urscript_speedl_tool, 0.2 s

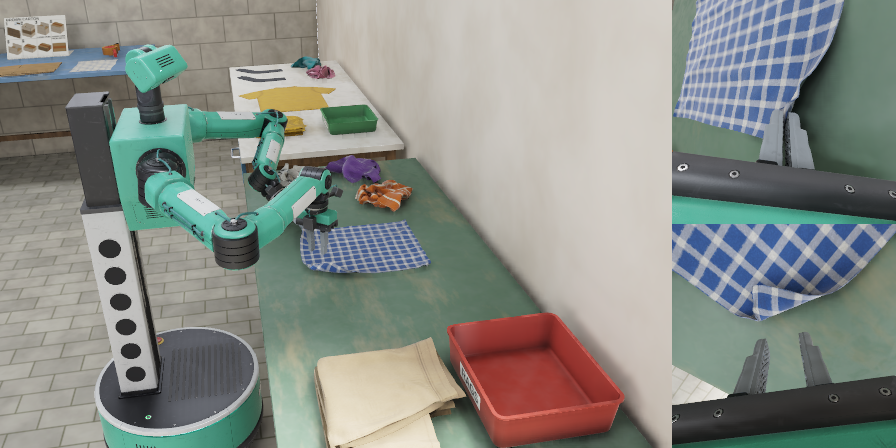R -77 881 1612, 0 100 -1, 86 0 -51, 31. L -129 935 1868, 65 64 -40, -73 67 -12, 4. Base. Camera 968, -1 45 89, 100 3 0

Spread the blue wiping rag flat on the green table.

speedl(in_tool([0.012, -0.003, 0.000, 0.01, 0.00, -0.15]), a=5) # right
rq_move(184) # right
speedl(in_tool([0.000, -0.002, -0.005, -0.01, -0.02, 0.01]), a=5) # left
rq_move(215) # left
set_base([0.000, 0.000, 0.00])
